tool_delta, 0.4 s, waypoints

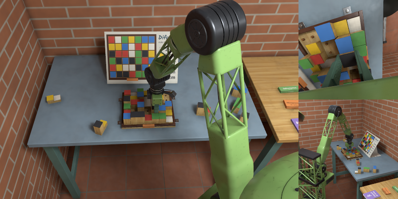R 40 998 821, 0 100 0, 5 0 -100, 34. Base. Camera 1074, 0 75 66, 100 -1 0

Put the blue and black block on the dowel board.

R500500510500500500466 B500500500
